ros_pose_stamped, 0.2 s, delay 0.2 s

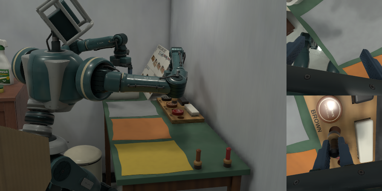R 495 -331 104, 0 0 -100, 70 -71 0, 17. L 414 -45 155, 0 0 -100, 0 -100 0, 110. Base. Camera -925 -1114 584, 79 54 -29, 57 -82 1
right_pose: {position: {x: 0.4954, y: -0.3314, z: 0.1036}, orientation: {x: 0.925, y: 0.381, z: 0.001, w: 0.001}}
right_gripper: {position: 0.0169}
left_pose: {position: {x: 0.4141, y: -0.0448, z: 0.1548}, orientation: {x: -1.000, y: 0.000, z: 0.000, w: 0.000}}
left_gripper: {position: 0.1100}
base: {forward: 0.0000, left: 0.0000, turn_left: 0.000}

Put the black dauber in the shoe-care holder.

right_pose: {position: {x: 0.5559, y: -0.2731, z: 0.0986}, orientation: {x: 0.925, y: 0.381, z: 0.004, w: 0.002}}
right_gripper: {position: 0.0130}
left_pose: {position: {x: 0.4141, y: -0.0447, z: 0.1546}, orientation: {x: -1.000, y: 0.000, z: 0.000, w: 0.000}}
base: {forward: -0.0002, left: 0.0002, turn_left: 0.000}
